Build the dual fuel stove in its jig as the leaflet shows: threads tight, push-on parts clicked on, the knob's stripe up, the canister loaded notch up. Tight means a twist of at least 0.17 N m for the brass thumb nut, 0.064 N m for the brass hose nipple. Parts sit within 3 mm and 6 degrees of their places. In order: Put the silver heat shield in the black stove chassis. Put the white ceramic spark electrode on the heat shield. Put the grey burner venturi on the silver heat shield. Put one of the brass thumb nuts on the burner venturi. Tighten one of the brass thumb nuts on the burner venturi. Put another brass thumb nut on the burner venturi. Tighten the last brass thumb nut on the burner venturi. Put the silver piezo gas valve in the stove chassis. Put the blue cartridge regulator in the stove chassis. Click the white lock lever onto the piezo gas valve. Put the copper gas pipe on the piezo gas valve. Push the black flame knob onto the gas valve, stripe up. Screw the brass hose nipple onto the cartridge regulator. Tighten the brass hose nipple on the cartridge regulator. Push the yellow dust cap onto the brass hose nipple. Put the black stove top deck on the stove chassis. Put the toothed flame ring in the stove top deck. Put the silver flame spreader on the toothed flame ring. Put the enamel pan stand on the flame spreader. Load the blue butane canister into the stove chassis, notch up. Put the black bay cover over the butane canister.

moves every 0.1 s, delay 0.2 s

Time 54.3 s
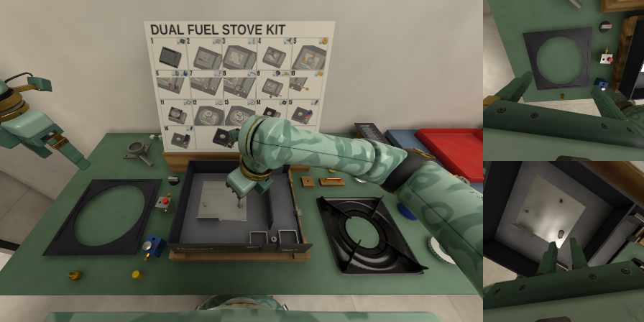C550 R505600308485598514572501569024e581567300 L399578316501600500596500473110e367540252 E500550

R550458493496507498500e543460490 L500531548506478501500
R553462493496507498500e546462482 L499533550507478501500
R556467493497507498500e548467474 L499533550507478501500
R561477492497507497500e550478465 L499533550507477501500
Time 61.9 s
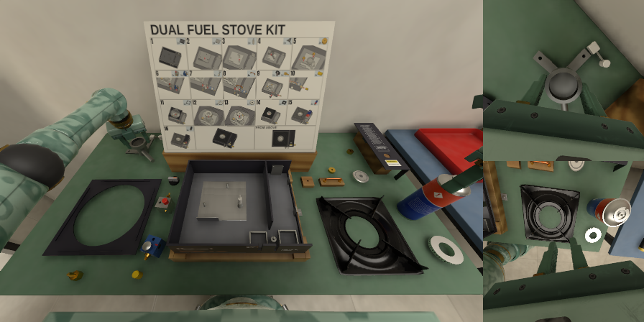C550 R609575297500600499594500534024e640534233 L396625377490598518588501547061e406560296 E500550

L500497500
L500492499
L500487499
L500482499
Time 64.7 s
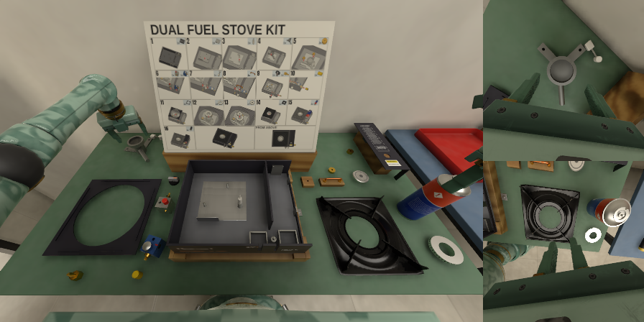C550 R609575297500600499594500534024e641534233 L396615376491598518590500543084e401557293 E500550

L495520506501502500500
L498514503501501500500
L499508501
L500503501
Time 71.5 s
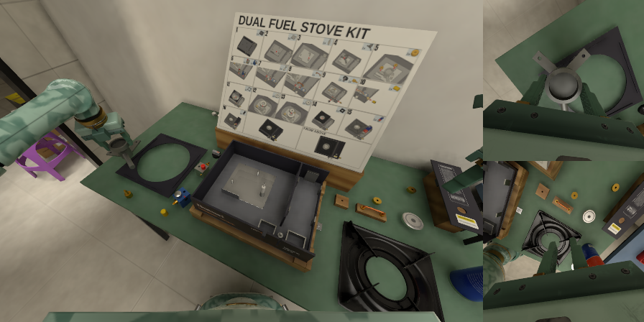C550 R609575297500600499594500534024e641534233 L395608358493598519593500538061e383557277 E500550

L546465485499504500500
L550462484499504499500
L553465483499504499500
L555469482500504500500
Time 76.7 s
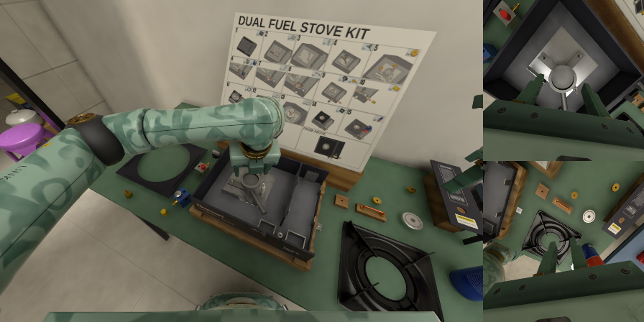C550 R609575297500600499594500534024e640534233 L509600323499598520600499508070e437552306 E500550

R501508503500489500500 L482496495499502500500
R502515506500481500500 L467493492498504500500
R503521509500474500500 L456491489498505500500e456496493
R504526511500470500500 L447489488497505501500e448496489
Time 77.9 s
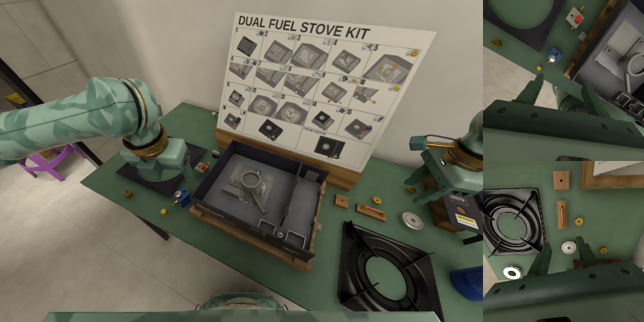C550 R613600307500600499517501599046e640539239 L457589311501599511599500489070e390547288 E500550

R505527512501466500500 L439487485496506501500
R505527512501466500500 L441488485496506502500
R505528512501466499500 L441488486496507502500
R505526511501468499500 L440487486497507501500
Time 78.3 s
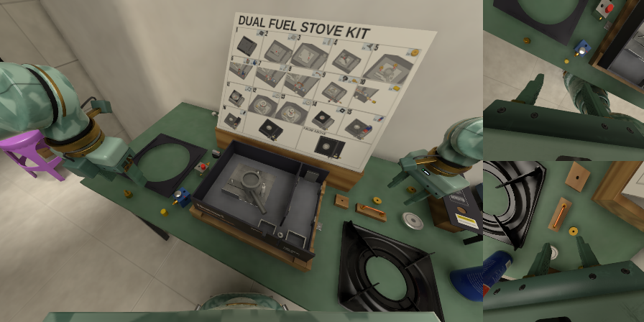C550 R615612312499600499468501595046e639543245 L433583305502600506598499480070e373543267 E500550

R504523510501471500500 L440487486497506501500
R503518508501478500500 L443488486497505501500
R502512505501485500500 L450489487497505501500
R502505503500492500500 L461492490497504501500
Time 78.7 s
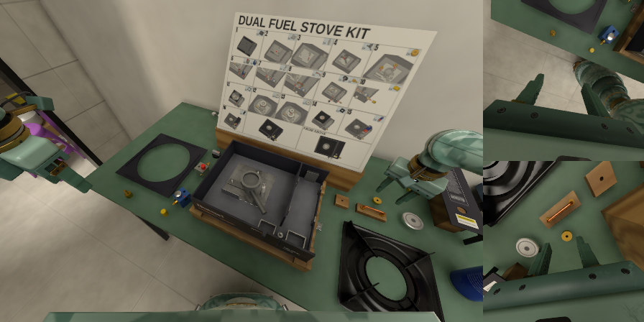C550 R617623317499600499430500571046e638547250 L408578299501600502596499471070e364538244 E500550

L474495494498503501500
L486497497
hold
hold
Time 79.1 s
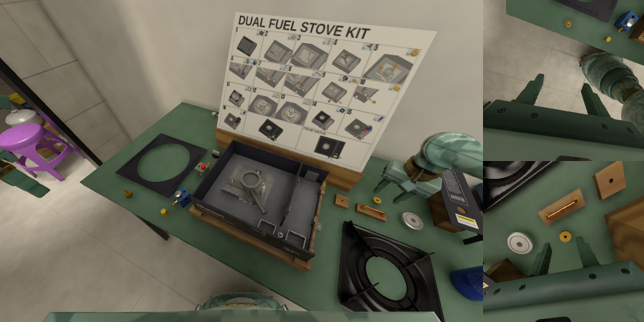C550 R618625318499600499423500564046e637549251 L394575295501600499594499466070e363534232 E500550

hold
L500500500
hold
hold
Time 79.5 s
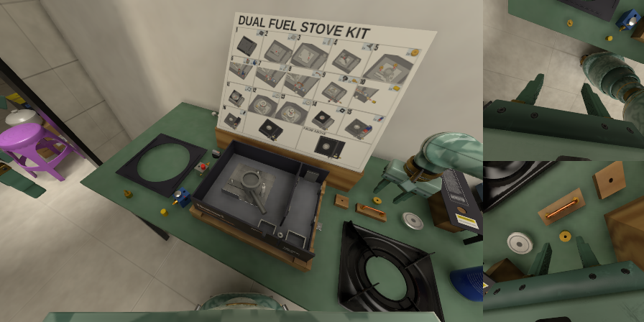C550 R618625318499600499423500564046e637549251 L394575295501600499594499466070e363534231 E500550

L500500500
hold
hold
hold
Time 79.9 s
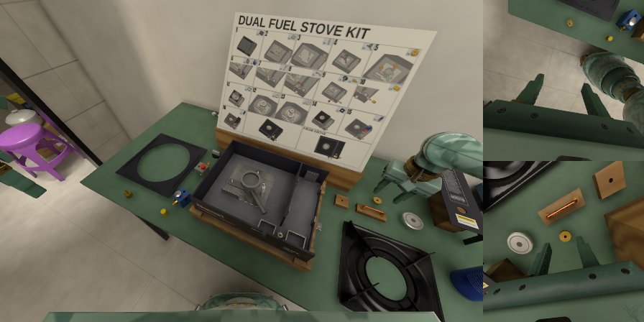C550 R618625318499600499423500564046e637549251 L394575295501600499594499466070e363534231 E500550

R499503500
R498508500
R498514501
R498517501
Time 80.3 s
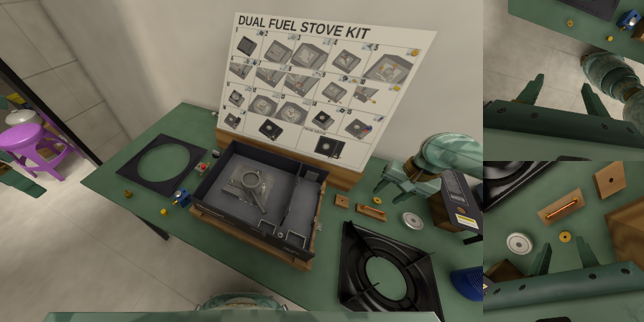C550 R617626318499600499423500564046e637549251 L394575295501600499594499466070e363534231 E500550

R499517501501500499500
R499516500
R499511499
R500506500
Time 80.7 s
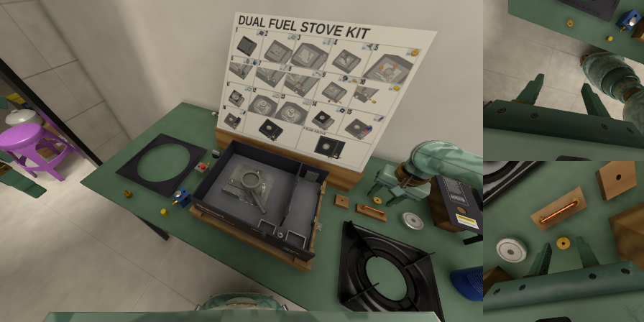C550 R617633318500600500423500564046e636552253 L394575295501600499594499466070e363534231 E500550

hold
hold
hold
R500500499500500500460
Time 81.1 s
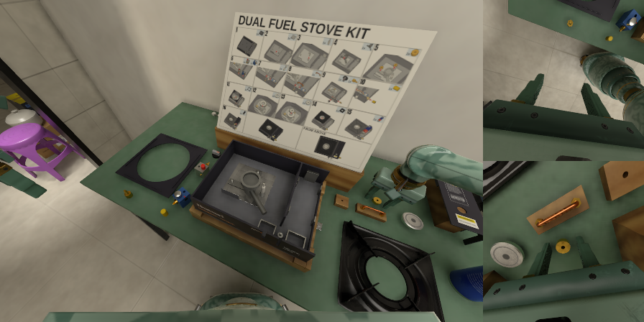C550 R617635319500600500423500564046e635553254 L394575295501600499594499466070e363534231 E500550

R500500499500500500460
R500500499500500500460
R500499500500500500490
R500499500500500500490
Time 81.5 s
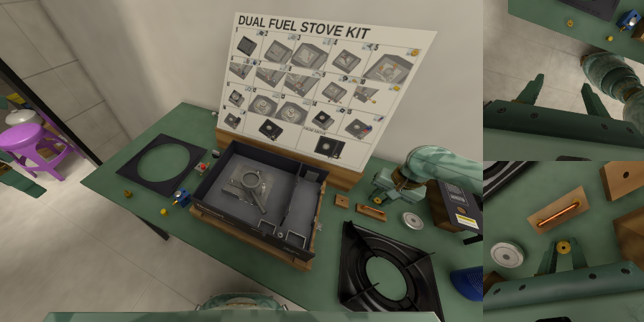C550 R617636318500600500423500564024e635553253 L394575295501600499594499466070e363534231 E500550

R500498500500500500490
R500496500
R500493500
R500488499
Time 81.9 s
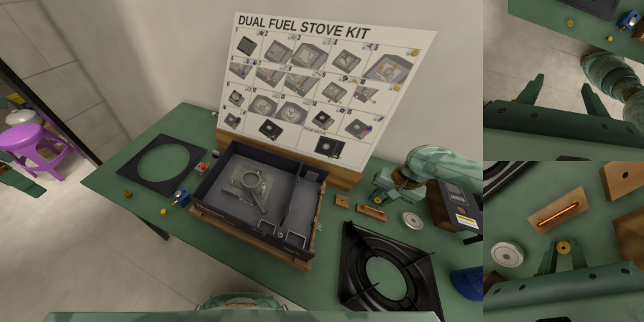C550 R617635318500600500423500564024e635553253 L394575295501600499594499466070e363534231 E500550

R500483499
R500482500
R499486500
R500491500
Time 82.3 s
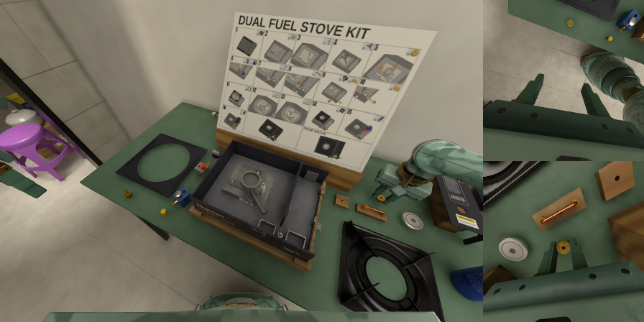C550 R617630318500600500423500564024e636551252 L393575295501600499594499466070e363534231 E500550

hold
hold
hold
R498494493500497500500
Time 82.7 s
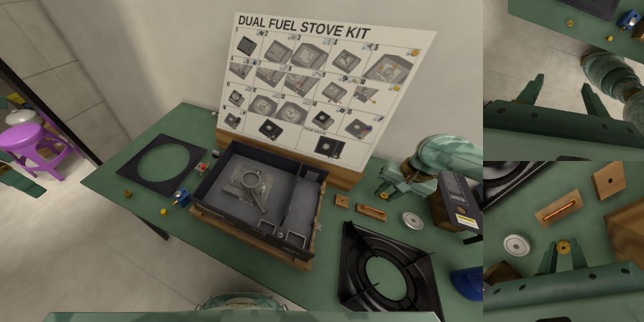C550 R617627318500600500423500564024e636550252 L394575295501600499594499466070e363534231 E500550

R495487485500492500500
R490477476500486500500 L500500499
R483471470500480500500
R473466470499477500500
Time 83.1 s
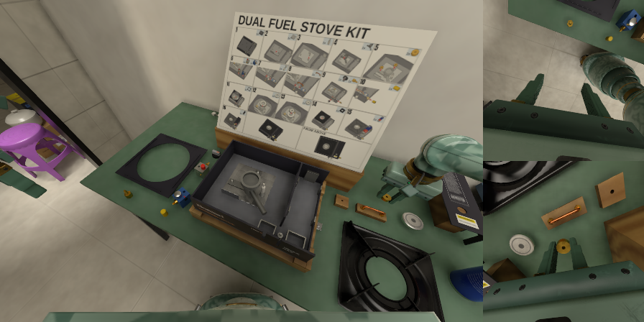C550 R615623314500600500419500558024e637548249 L393575295501600499594499466070e363534231 E500550

R463464473499476501500
R456466482499477501500
R449468490499477501500
R445473499499478500500
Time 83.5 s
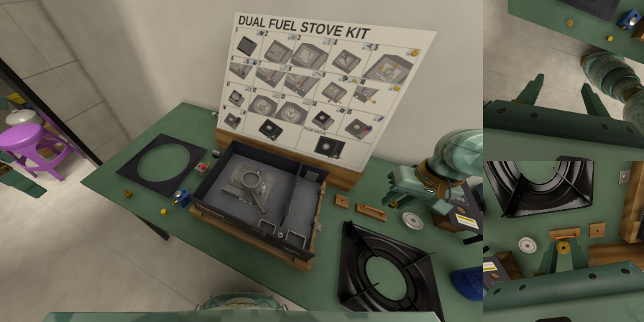C550 R603609303500600501404500529024e640542241 L394575295501600499594499466070e363534231 E500550

R444477506499480500500e487513546
R442480511499482501500e480511555
R441482514500482501500e475506558
R442485516500483500500e468505559
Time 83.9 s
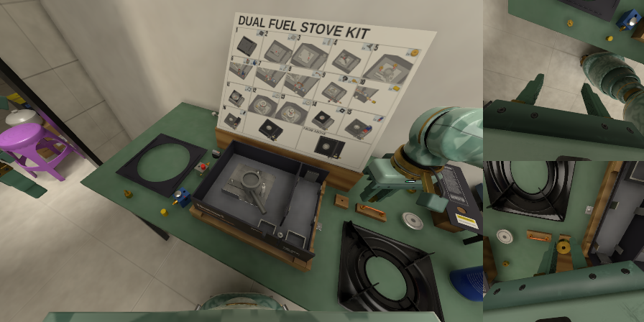C550 R580598303500600500400500499024e637545253 L394575295500600499594499466070e363534231 E500550

R442486518500483500500
R442488519500483501500
R442489519501483501500
R442491520501482501500
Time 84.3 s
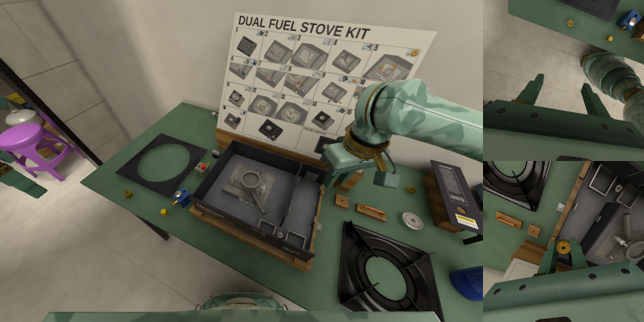C550 R553591311500600499404500471024e619547283 L394575295500600499594499466070e363534231 E500550

R442494521501482501500
R441497521501481501500
R442501521501481501500
R443507520501480501500
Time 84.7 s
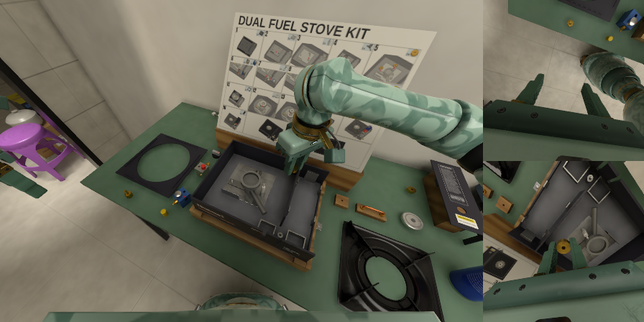C550 R531589319500600499414500449024e603547296 L394575295500600499594499466070e363534231 E500550

R445514519501479501500e443522513
R450524516501478501500
R456535513501479501500
R467543508501481501500
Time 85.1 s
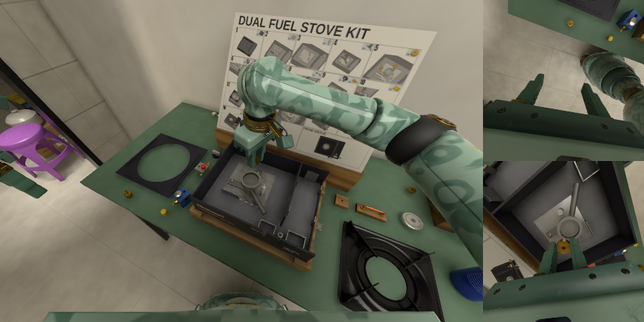C550 R508593326500600499432499426024e579551305 L394575295500600499594499466070e363534231 E500550

R479544503501484501500
R489537500501488501500
R495527499501493501500
R499514499
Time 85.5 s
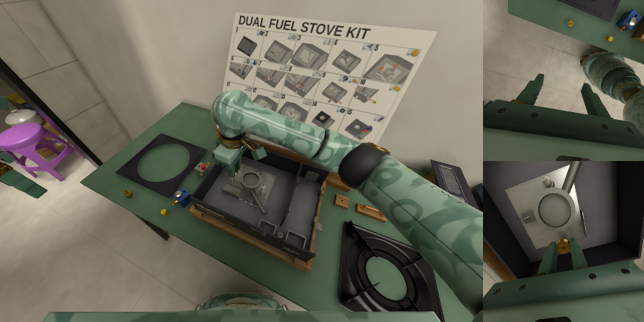C550 R495609329500600499454499411024e562566303 L394575295500600499594499466070e363534231 E500550

R500505499
hold
R501500500
hold
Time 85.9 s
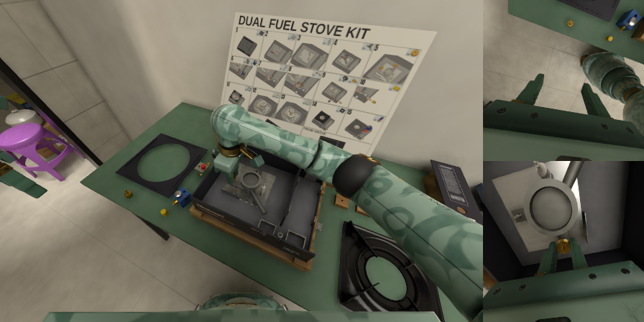C550 R494615329499600500457499409024e561571301 L394575295501600499594499466070e363534231 E500550

hold
R499501500
R498503501
R498504501
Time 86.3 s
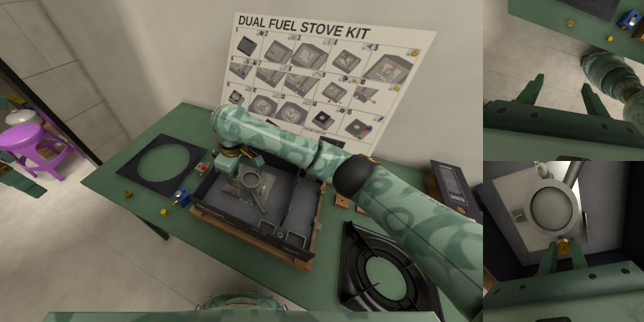C550 R494615329499600500457499410024e561571301 L394575295501600499594499466070e363534231 E500550

R500504500
R501505499
R501507499
R500508500500499499500
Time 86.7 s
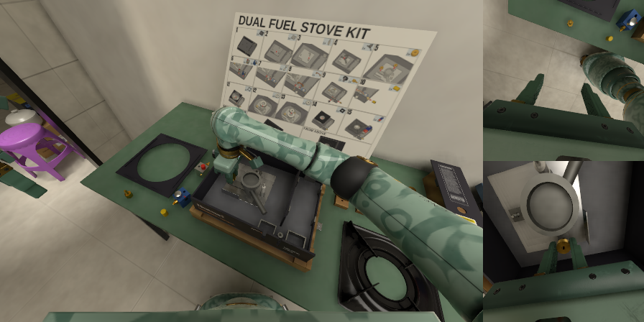C550 R494617329499600500457499410024e560572300 L394575295501600499594499466070e363534231 E500550

R500507500
R500505500500500500500
R501503500
hold
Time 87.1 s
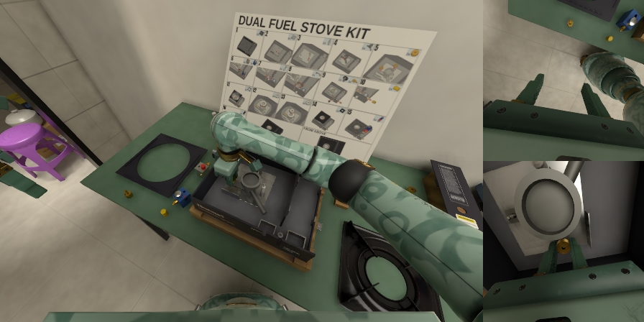C550 R493620329500600500458499409024e559574299 L394575295501600499594499466070e363534231 E500550

hold
R501502500500522500500e500502499
R501502500500545500500
R501502500500555500500
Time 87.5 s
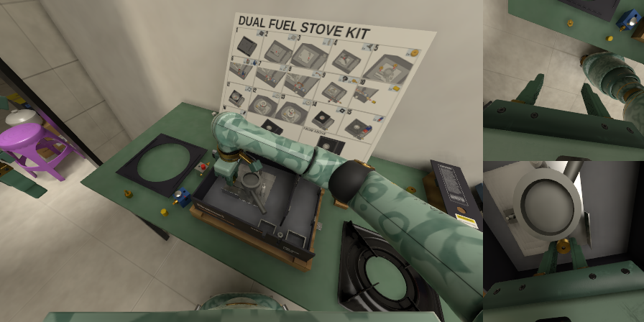C550 R493620329499600500448499414024e559574299 L394575295501600499594499466070e363534231 E500550

R501502500499555500500
R501502500499555501500
R501502500500556501500
R501502500500556500500
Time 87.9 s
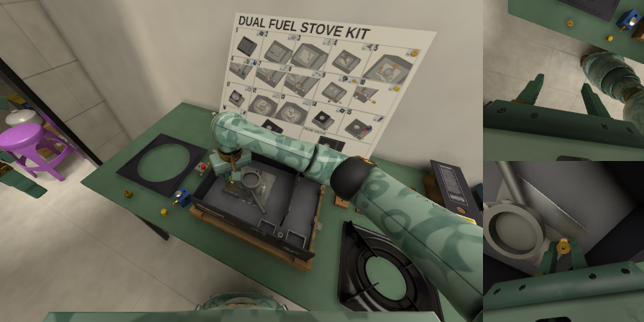C550 R493620329499600500406499467024e560572300 L394575296501600499594499466070e363534231 E500550

R501502500500555500500
R501502500499555500500
R501502500499555500500e502497501
R501502500500556500500
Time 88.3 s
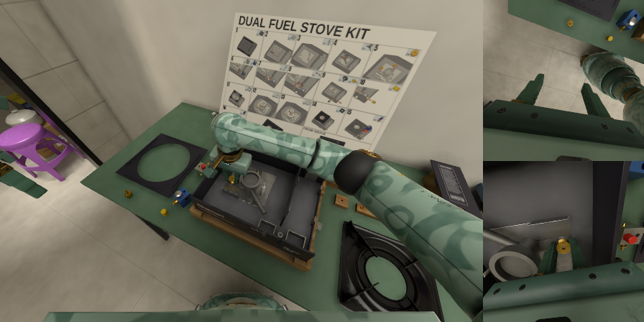C550 R493620329499600500410499545024e561569302 L394575295501600499594499466070e363534231 E500550

R501502500500556500500
R501502500499556500500
R501502500499556500500
R501502500500555500500
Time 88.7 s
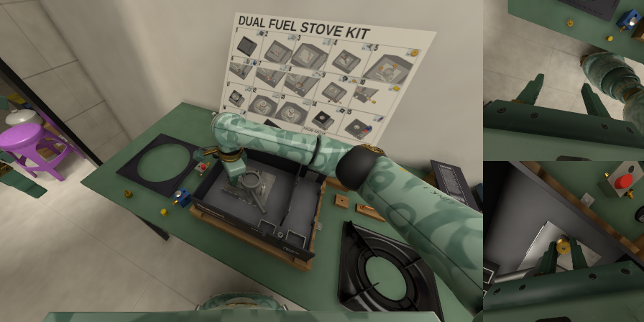C550 R493620329500600500470500595024e561567303 L394575295501600499594499466070e363534231 E500550

R501502499500556500500
R501502499499556501500
R501502499499556501500
R501501499499556500500
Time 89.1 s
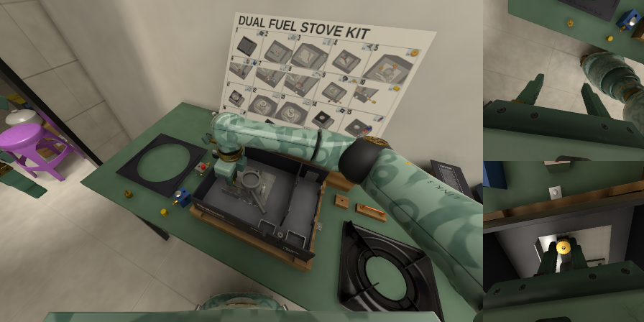C550 R493620329500600500547500588024e562563304 L394575295501600499594499466070e363534231 E500550

R501501499499555500500e501495502
R501501499499556500500
R501501499499555501500
R501501499500554501500
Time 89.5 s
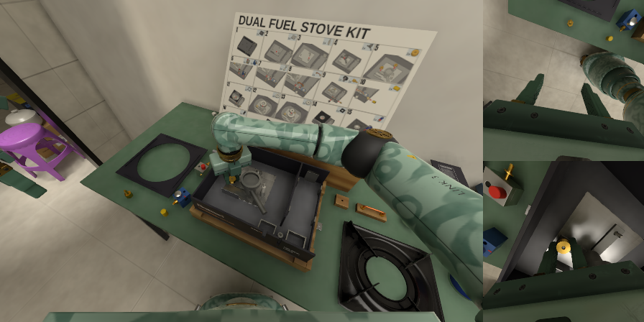C550 R493620329500600500596500527024e562559305 L394575295501600499594499466070e363534231 E500550

R501501499499555500500
R500501499499555500500
R500501499500551500500
R500501499500533500500
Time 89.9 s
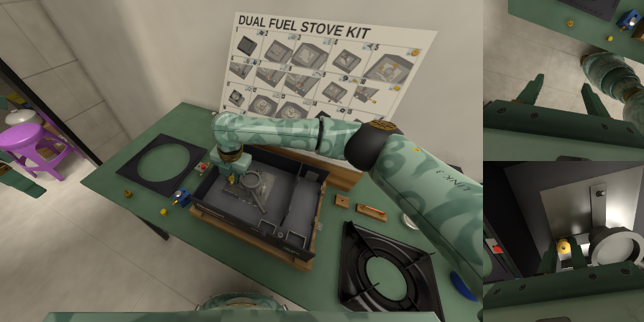C550 R493620329500600499587500450024e562555306 L394575295501600499594499466070e363534231 E500550

hold
hold
hold
R500501499500500500510
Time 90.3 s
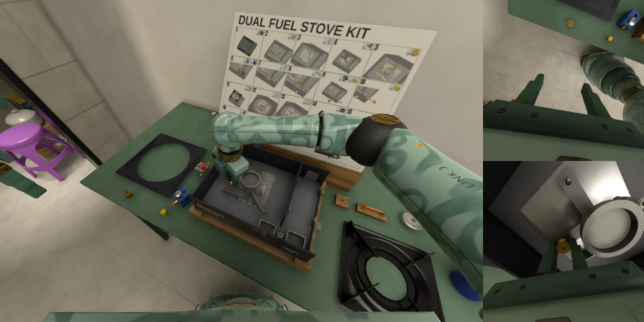C550 R493620329500600500561500421024e562552307 L394575295501600499594499466070e363534231 E500550

R500501499500500500508
hold
hold
R500499500500488500500
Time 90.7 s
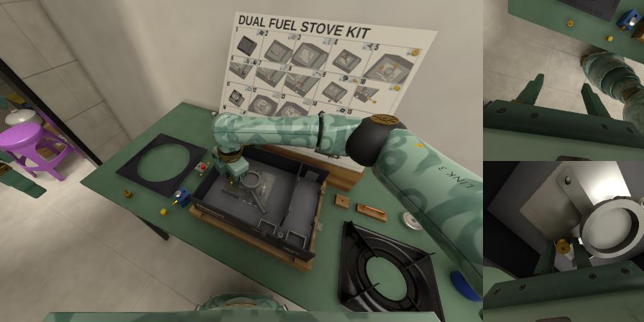C550 R493620329500600500561500421032e562553307 L394575295501600499594499466070e363534231 E500550

R501500500500467500500
R501500500500452500500
R500500499500447500500
R500499499500446500500e500513496
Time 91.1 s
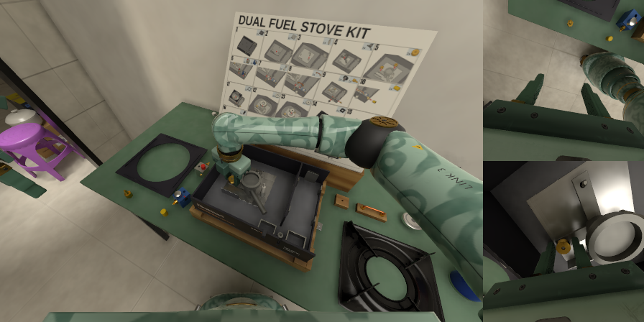C550 R494620329500600500582500443032e562554307 L394575295501600499594499466070e363534231 E500550

R500499500500446500500
R501500500501446500500
R500500500501446500500
R500500500500446500500
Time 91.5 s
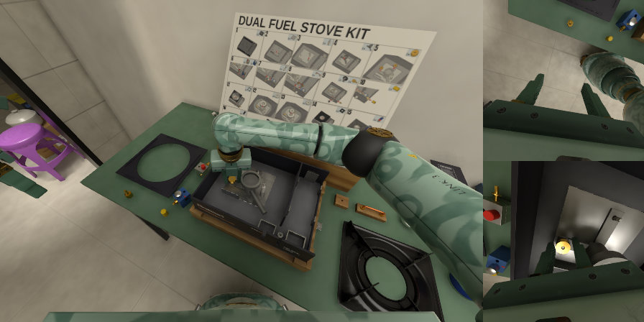C550 R494620329500600499598501518032e562559305 L394575295501600499594499466070e363534231 E500550

R500499499500446500500
R500500499501445500500
R500500499501446500500
R500499500501446499500
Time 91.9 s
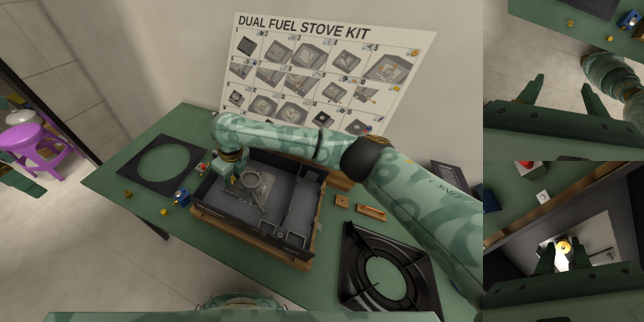C550 R494620329499600499557501582032e562562304 L394575295501600499594499466070e363534231 E500550

R500499500501447499500
R500500500500446500500
R501500500500446500500e499511496
R501500499500445500500
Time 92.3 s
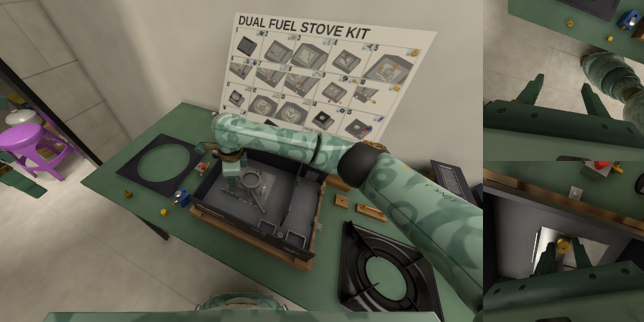C550 R493620329499600500473500596032e562566303 L394575295501600499594499466070e363534231 E500550

R500500499501445500500
R500499500501447500500
R500499500501446500500
R501499500500446500500
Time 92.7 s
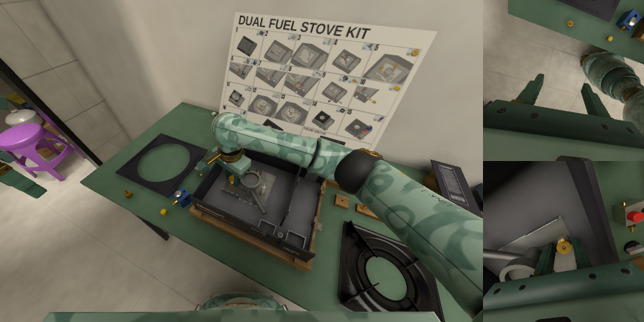C550 R493620329499600500412499548032e561569301 L394575295501600499594499466070e363534231 E500550

R500500499500446500500
R500500500501447500500
R500500500501447500500e497509495
R500500499500446500500
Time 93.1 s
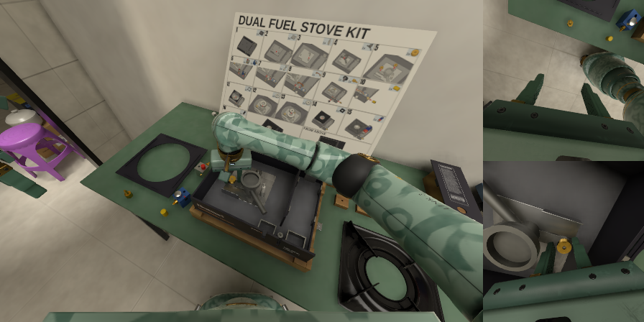C550 R493620329499600499402499481032e560571301 L394575295501600499594499466070e363534231 E500550

R500500499500445500500
R500499500501446500500
R501499500501446500500
R501499500500458500500
